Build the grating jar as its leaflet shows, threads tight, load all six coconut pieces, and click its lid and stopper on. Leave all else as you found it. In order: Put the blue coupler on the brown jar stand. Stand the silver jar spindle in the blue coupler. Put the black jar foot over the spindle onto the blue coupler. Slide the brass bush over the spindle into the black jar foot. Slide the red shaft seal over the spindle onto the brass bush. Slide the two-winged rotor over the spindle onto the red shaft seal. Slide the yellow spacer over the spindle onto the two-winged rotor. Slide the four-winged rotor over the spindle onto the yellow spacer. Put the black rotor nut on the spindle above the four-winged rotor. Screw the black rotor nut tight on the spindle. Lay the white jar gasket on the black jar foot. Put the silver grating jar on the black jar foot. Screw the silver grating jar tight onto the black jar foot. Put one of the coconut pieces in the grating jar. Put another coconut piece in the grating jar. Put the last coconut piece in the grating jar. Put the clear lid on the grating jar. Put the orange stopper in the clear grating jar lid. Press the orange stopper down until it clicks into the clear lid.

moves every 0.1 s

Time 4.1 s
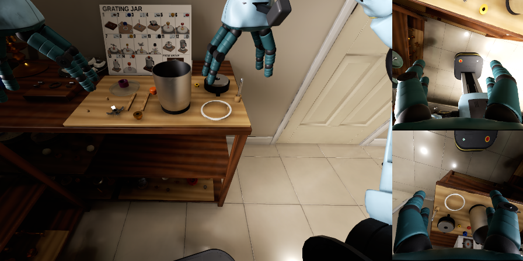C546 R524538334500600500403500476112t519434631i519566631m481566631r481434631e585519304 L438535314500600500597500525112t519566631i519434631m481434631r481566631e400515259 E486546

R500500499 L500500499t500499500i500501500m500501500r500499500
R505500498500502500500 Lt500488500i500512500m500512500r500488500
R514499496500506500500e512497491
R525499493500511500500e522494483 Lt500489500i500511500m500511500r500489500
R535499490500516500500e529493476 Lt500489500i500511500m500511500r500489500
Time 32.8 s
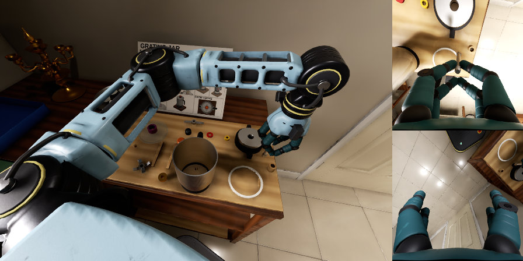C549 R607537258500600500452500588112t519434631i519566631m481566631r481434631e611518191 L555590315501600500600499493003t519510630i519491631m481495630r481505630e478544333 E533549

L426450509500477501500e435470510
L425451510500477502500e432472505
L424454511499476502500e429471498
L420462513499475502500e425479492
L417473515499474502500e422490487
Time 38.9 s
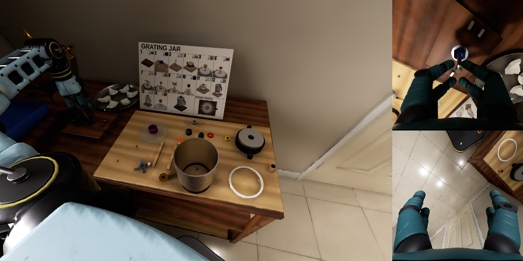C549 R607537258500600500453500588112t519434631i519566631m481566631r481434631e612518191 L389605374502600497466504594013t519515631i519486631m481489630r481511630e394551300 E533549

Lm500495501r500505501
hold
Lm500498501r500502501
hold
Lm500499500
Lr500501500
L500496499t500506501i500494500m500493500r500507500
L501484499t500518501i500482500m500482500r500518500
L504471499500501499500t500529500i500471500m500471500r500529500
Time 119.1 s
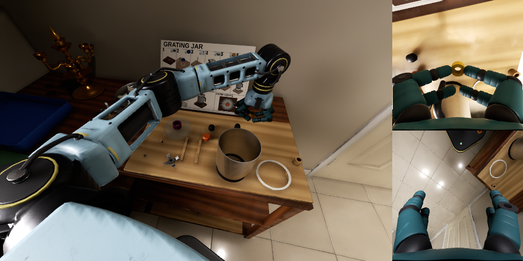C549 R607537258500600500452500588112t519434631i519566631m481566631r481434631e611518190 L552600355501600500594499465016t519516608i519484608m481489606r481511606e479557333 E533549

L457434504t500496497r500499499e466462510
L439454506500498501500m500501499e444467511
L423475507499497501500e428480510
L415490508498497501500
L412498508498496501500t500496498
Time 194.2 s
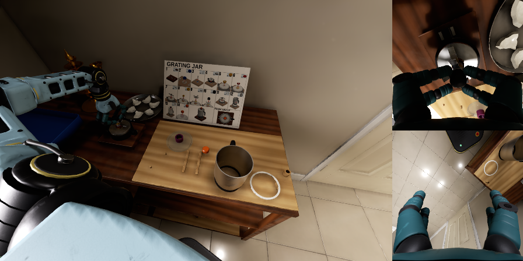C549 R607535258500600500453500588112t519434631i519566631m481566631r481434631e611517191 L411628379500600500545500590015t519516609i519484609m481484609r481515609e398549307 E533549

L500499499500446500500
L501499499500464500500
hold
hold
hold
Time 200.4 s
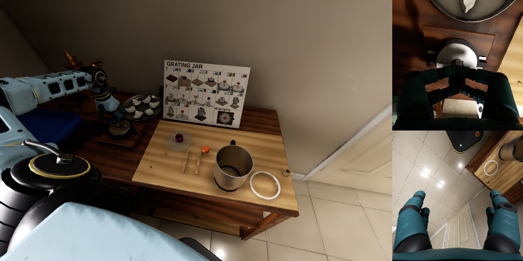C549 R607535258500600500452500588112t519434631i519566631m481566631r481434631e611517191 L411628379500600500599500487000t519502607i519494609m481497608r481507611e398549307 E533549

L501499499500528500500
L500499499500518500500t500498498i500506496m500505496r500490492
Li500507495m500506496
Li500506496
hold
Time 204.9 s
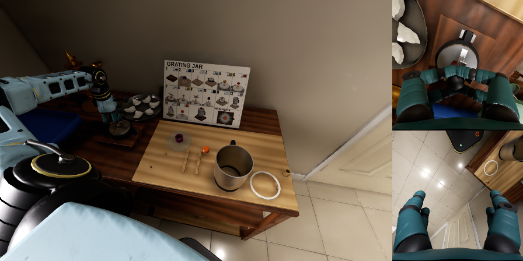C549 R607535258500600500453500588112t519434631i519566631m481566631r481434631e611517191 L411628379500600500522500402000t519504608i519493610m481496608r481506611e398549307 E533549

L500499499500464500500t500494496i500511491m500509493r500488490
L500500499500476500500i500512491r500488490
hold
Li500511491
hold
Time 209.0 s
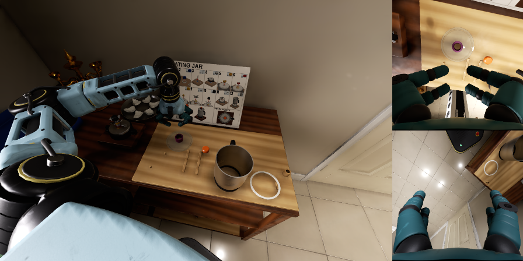C549 R607535258500600500453500588112t519434631i519566631m481566631r481434631e611517191 L485610357500600510600499503026t519521609i519479609m481479609r481521609e412564322 E533549

L578493462503464495500
L577493460503464495500e565522527
L576493458502464495500e568505526
L575493456502464495500e569489524
L574494455503464494500e571482519
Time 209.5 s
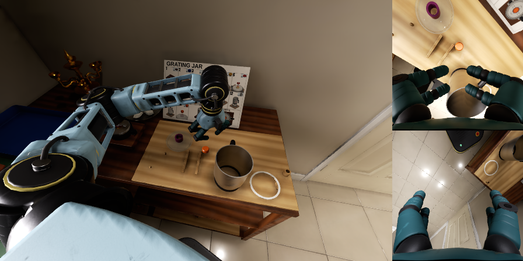C549 R607535258500600500453500588112t519434631i519566631m481566631r481434631e610517191 L514607342501599513588493546026t519521609i519479609m481479609r481521609e439571333 E533549

L572496454503465494500e574480512
L571497452503465493500e576479505
L570499451502465493500e577482497
L569502449502465493500e575483490
L565511450502466492500e572492482
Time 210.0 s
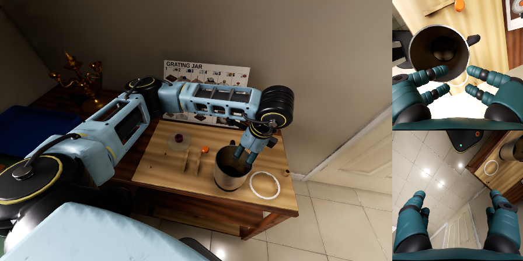C549 R607535258500600500453500588112t519434631i519566631m481566631r481434631e610517191 L545607321501598518551484584026t519521609i519479609m481479609r481521609e469563335 E533549

L561524451502468492500e567502475
L551543457502473493500
L541559464501478494500
L532570472501482494500
L525574477500486495500
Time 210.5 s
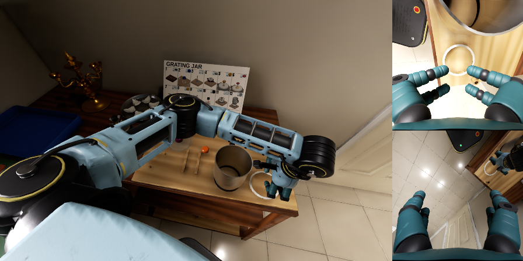C549 R607535258500600500453500588112t519434631i519566631m481566631r481434631e610517191 L563624307501598521520479596026t519521609i519479609m481479609r481521609e492568324 E533549

L517568483500490496500
L510556488500493497500
L505536494
L501519497
R498499500
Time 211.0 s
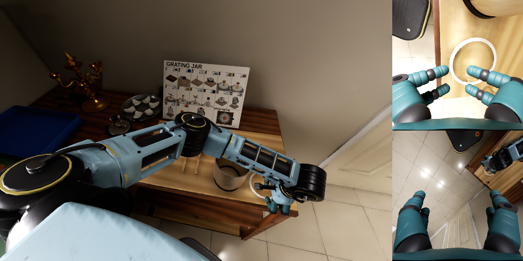C549 R607535258500600500453500588112t519434631i519566631m481566631r481434631e610517191 L569644302502598522510478597026t519521609i519479609m481479609r481521609e497578317 E533549

hold
hold
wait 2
L498500500
L497500501
hold
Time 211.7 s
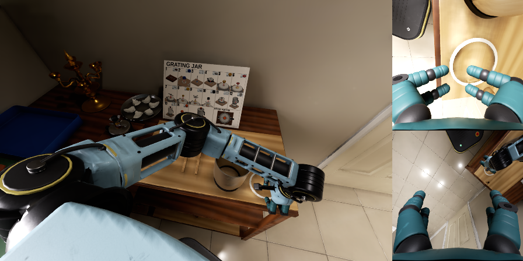C549 R607535258500600500453500588112t519434631i519566631m481566631r481434631e610517191 L569645302502598521510478597026t519521609i519479609m481479609r481521609e497578317 E533549

L498500501
hold
hold
hold
L498507499t500499500i500502499m500502499r500498499
L497514498t500496497i500507496m500507496r500493496
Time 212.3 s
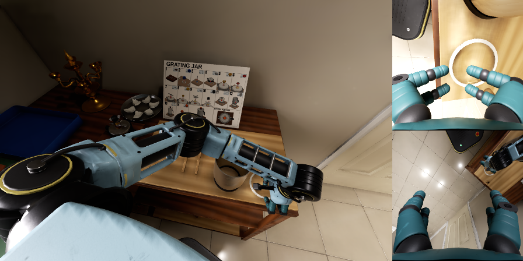C549 R607535258500600500453500588112t519434631i519566631m481566631r481434631e610517191 L568646303502598521510478597024t519520609i519480609m481480609r481520609e496578317 E533549

L496519497t500498499i500503499m500503498r500497499
L497520497t500495497i500508496m500508496r500492496
L498518498t500500501i500501501m500501501r500499501
L498515499t500496499i500505498m500506498r500495498
Lt500500502i500500502m500500502r500500502
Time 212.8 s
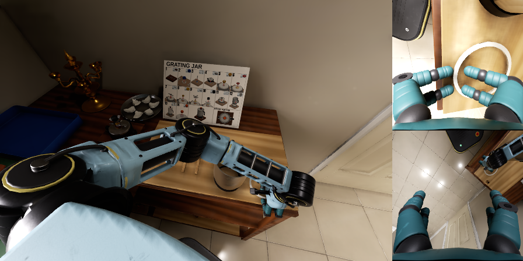C549 R607535258500600500453500588112t519434631i519566631m481566631r481434631e610517191 L568654302502598521510478597013t519516607i519487606m481487606r481514606e496582315 E533549

Li500497503m500497503r500503503
Li500496503r500504503
Lt500501501i500495503m500495503
Li500495503m500495503
Li500495503m500494503
Lt500495500i500503502m500502502r500495500
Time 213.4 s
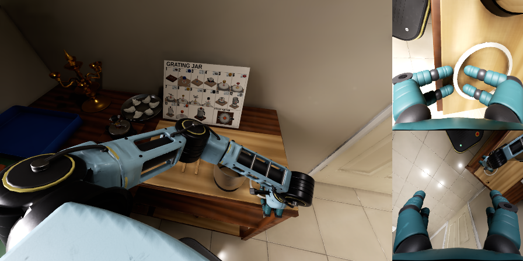C549 R607535258500600500452500588112t519434631i519566631m481566631r481434631e610517191 L568654302502598521510479597015t519517609i519485607m481486607r481517609e496582315 E533549

L498502499m500503502
Lt500495500r500495500
Lt500495500i500503502m500503502r500495500
Lt500495500i500504501m500504501r500495500
Lt500495500m500501501r500499500
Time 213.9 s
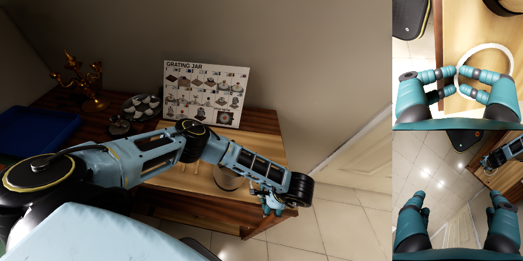C549 R607535258500600500452500588112t519434631i519566631m481566631r481434631e610517191 L568654302502598521510479597003t519510609i519491608m481490608r481511610e496582315 E533549

Lt500500499i500500501r500499498
Lt500499497i500502498m500502498r500496496
Lm500503498r500495496
Lt500498499
Lt500499500r500496498
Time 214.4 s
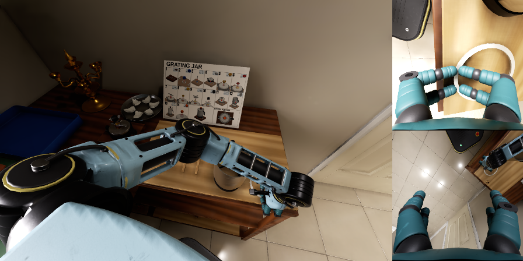C549 R607535258500600500453500588112t519434631i519566631m481566631r481434631e610517191 L568654302502598521510479597001t519509608i519492607m481491607r481510608e496582315 E533549

Lm500502500
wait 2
L499492501
L499481501
L499462500m500503498
L499445500t500498499i500502499m500504497
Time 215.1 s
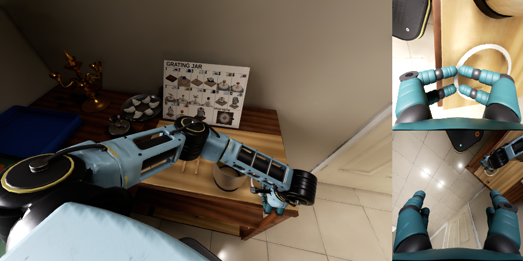C549 R607535258500600500453500588112t519434631i519566631m481566631r481434631e610517191 L568649302502598521510479597001t519509608i519492607m481491608r481510609e496580316 E533549

L499431499
L499423500
L498420500
L498422500r500496497
L498434499
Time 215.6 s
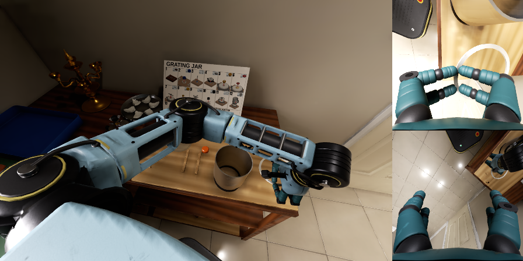C549 R607535258500600500452500588112t519434631i519566631m481566631r481434631e610517191 L568620302503598521510478597001t519509608i519492607m481491607r481510609e496568321 E533549

L498448499e505473502
L499467499e505480500
L497483501e500487502
L488492508501501500500e490489509
L475496517e476492518
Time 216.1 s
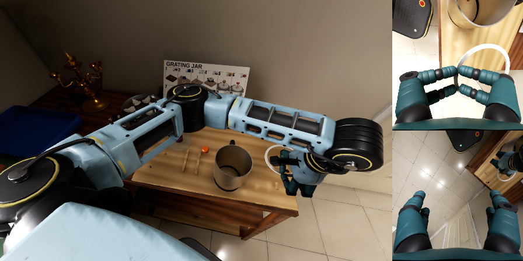C549 R607535258500600500452500588112t519434631i519566631m481566631r481434631e610517191 L567606302502598522510478597001t519509608i519492607m481491607r481510609e496560323 E533549

L459496530502501499500
L445497539502501500500
L435499545503502500500
L430501546503502500500
L427503545503502500500
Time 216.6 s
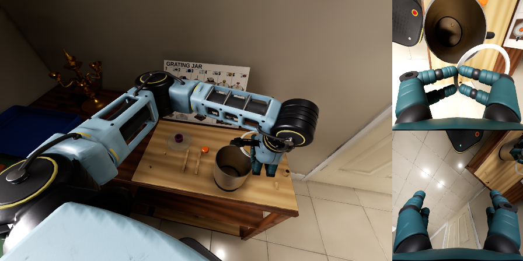C549 R607535258500600500452500588112t519434631i519566631m481566631r481434631e610517191 L547606317505597525512475596001t519509608i519492607m481491607r481510609e474559334 E533549

L426504544503501500500
L425505543503501501500
L424505541503502501500
L423506539503502501500
L422506537503502500500
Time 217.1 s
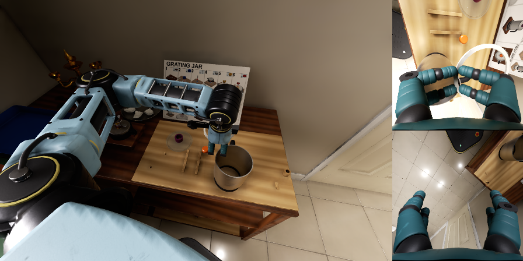C549 R607535258500600500452500588112t519434631i519566631m481566631r481434631e610517191 L520607333506596528514471595001t519509608i519492607m481491607r481510609e439559336 E533549

L421505536504502500500
L421505534
L421505532504501501500t500499499
L421505530504501501500
L420505529504502501500
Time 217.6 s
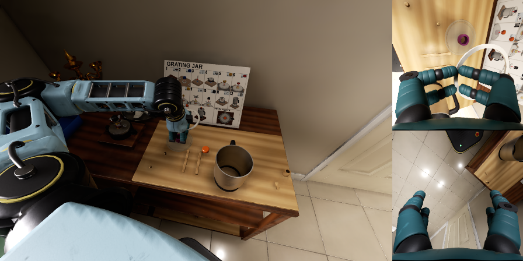C549 R607535258500600500452500588112t519434631i519566631m481566631r481434631e611517191 L489610348508594532516467593001t519509608i519492607m481491607r481510609e407555318 E533549

L419504527503502500500
L418504525504502500500
L418504523e469485438
L418504521504501500500e477488442
L417505519504501500500e483490446
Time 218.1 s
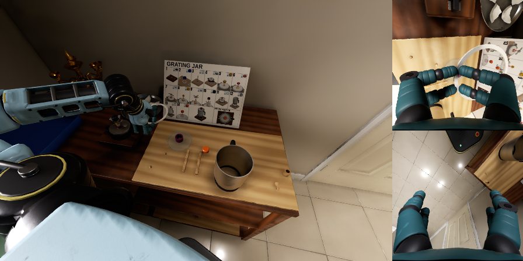C549 R607535258500600500452500588112t519434631i519566631m481566631r481434631e611517191 L454612360509593536519463591001t519509608i519492607m481491607r481510609e391549292 E533549

L417505517504502500500e488492452
L416505516504502500500
L416504514504502500500
L419505512504501500500
L432507508e498502482
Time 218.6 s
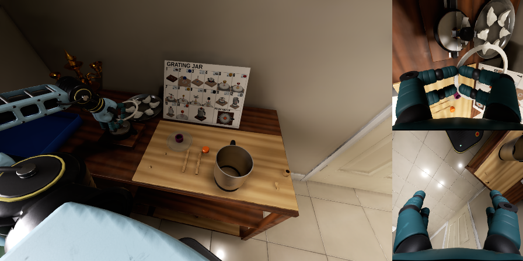C549 R607535258500600500452500588112t519434631i519566631m481566631r481434631e611517191 L421615367511591540521458588000t519509608i519492607m481491607r481510609e387546276 E533549

L448510505503501501500
L469509503
L484507501
hold
hold
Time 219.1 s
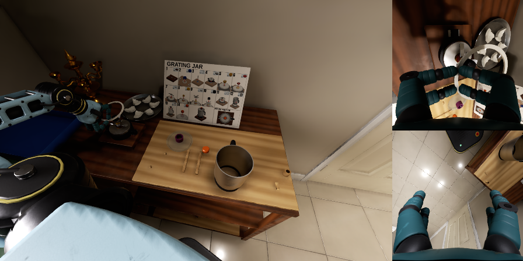C549 R607535258500600500452500588112t519434631i519566631m481566631r481434631e611517191 L407618369511590542522457587001t519509608i519492607m481491607r481510609e387547274 E533549

L500500499
hold
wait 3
L502499498
hold
hold
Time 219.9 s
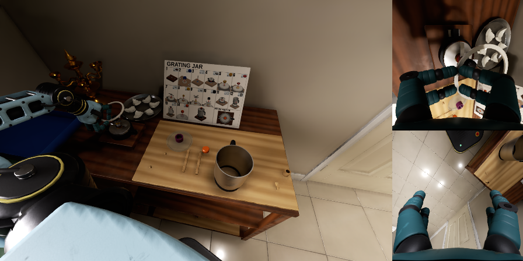C549 R607535258500600500453500588112t519434631i519566631m481566631r481434631e611517191 L407618369511590542522457587001t519509608i519492607m481491607r481510609e387547274 E533549

hold
hold
L499506497
L497513496
L497521497
L498527498
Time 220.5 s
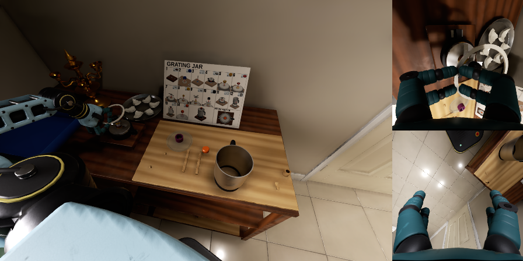C549 R607535258500600500452500588112t519434631i519566631m481566631r481434631e611517191 L407623368511590542522456587001t519509608i519492607m481491607r481510609e387547274 E533549

L499530498
L500531498
L500530498e501508512
L500527499
L500522499
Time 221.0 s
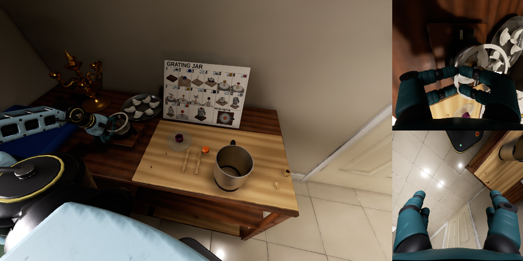C549 R607535258500600500452500588112t519434631i519566631m481566631r481434631e611517191 L407635368511590542522457587001t519509608i519492607m481491607r481510609e387549279 E533549

L500517498
L500511498
hold
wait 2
L500499499
hold
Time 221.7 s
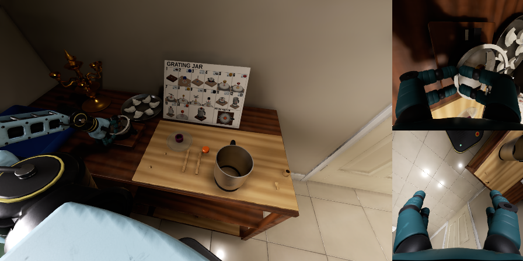C549 R607535258500600500453500588112t519434631i519566631m481566631r481434631e611517191 L407639368511590542522457587001t519509608i519492607m481491607r481510609e387550281 E533549

Lt500499500i500501500m500502499r500498499
Lt500499500i500499500m500499500r500499500
Lt500502500i500498500m500498500r500502500
Lt500504500i500496500m500496500r500504500
hold
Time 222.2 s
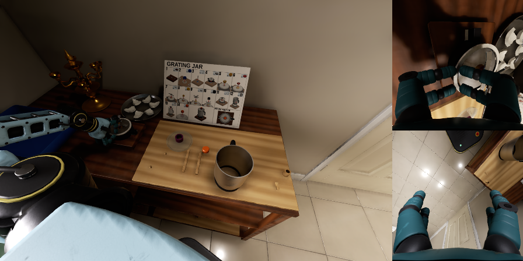C549 R607535258500600500452500588112t519434631i519566631m481566631r481434631e611517191 L407639368511590542522457587003t519510609i519491607m481490608r481511609e387550281 E533549

Lt500503500i500497501
Li500498501m500499501
Lt500501500i500498501m500499501
Li500498501
Lm500499501
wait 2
L499492496
L499485492
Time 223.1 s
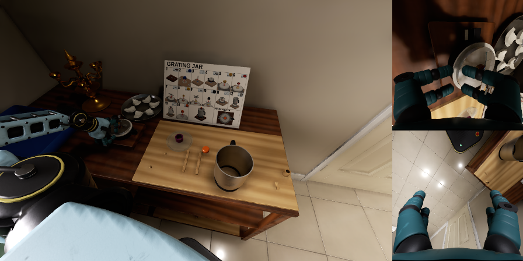C549 R607535258500600500453500588112t519434631i519566631m481566631r481434631e611517191 L407638368511590542522457587011t519514609i519486609m481486609r481514609e387549280 E533549

L497476485
L495471480
L495471478
L495475480e500493473
L497484486e500497481
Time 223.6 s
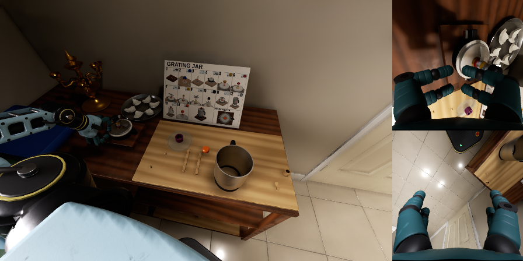C549 R607535258500600500453500588112t519434631i519566631m481566631r481434631e611517191 L405628361510590542522456587012t519514609i519486609m481486609r481514609e387546270 E533549

L499491493
hold
hold
hold
hold
L500495499
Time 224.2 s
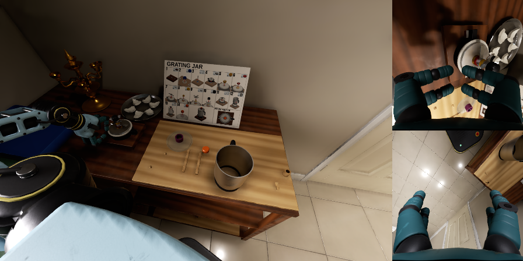C549 R607535258500600500453500588112t519434631i519566631m481566631r481434631e611517191 L405626360511590542522457587012t519514609i519486609m481486609r481514609e387546268 E533549

L500491499
hold
L500494499
hold
hold
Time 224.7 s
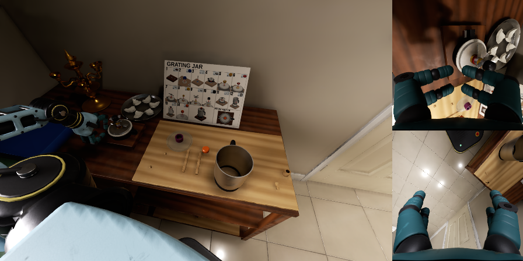C549 R607535258500600500453500588112t519434631i519566631m481566631r481434631e611517191 L405624360511590542522456587012t519514609i519486609m481486609r481514609e387545267 E533549

hold
Lt500501501i500499501
L500500499t500510509i500490509m500490509r500510509
Lt500532518i500464519m500464519r500536519
Lt500555515i500436512m500435512r500565512
Lt500568496i500430496m500430496r500570496
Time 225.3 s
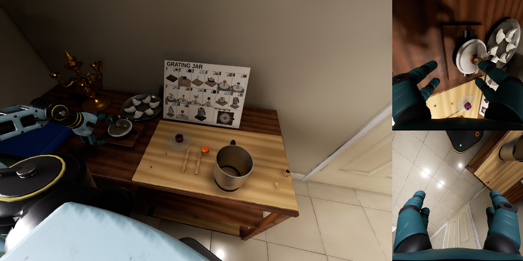C549 R607535258500600500453500588112t519434631i519566631m481566631r481434631e611517191 L405624360511590542522456587095t519555628i519444628m481444628r481556629e387545267 E533549

Lt500549487r500551486
Li500473486m500473486
Lt500509493r500510492
hold
L502499498t500495504i500506504m500506504r500495504
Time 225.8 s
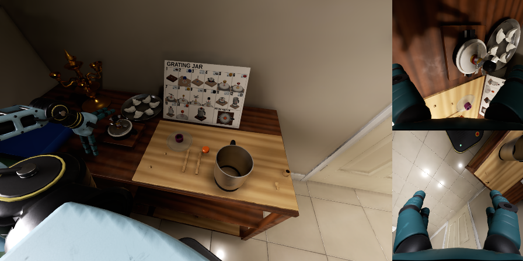C549 R607535258500600500452500588112t519434631i519566631m481566631r481434631e611517191 L405624360511590542522456587112t519594613i519406613m481406613r481593614e387545267 E533549

L513497495499504502500t500488508i500512508m500512508r500494504
L529494491498508504500
L549491485497514507500t500497501i500503502m500503502r500495503e501493506
L565488481496519510500t500498500i500503501m500503501r500494503e501494512
L575487477495523511500t500498501i500504502m500504502r500494504e501496520
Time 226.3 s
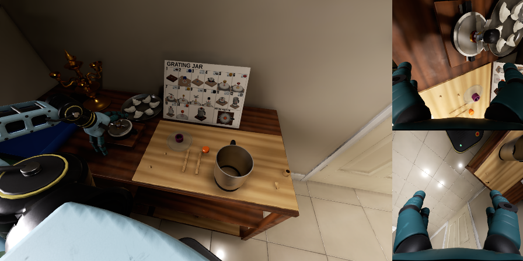C549 R607535258500600500453500588112t519434631i519566631m481566631r481434631e611517191 L421621355509592537539462584112t519583620i519416620m481416620r481584620e387543268 E533549

L579486476495524511500t500499501i500502501m500502501r500497502e501499528
L581486475494525510500e503504539
L582486475494525510500e506509551
L582486475494526509500e512515561
L582487475494526509500
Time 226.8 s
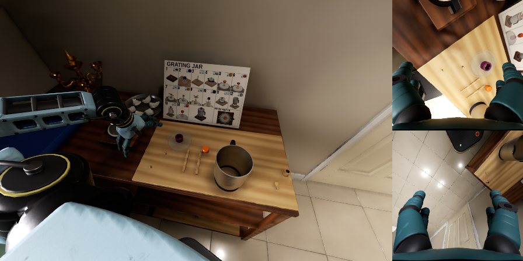C549 R607535258500600500452500588112t519434631i519566631m481566631r481434631e611517191 L450616346507596528568475569112t519583621i519418621m481418621r481582621e389544285 E533549

L581487475494526508500
L581486474493526507500
L581486474493526506500
L581486474493527506500
L582487475493527505500e577524569
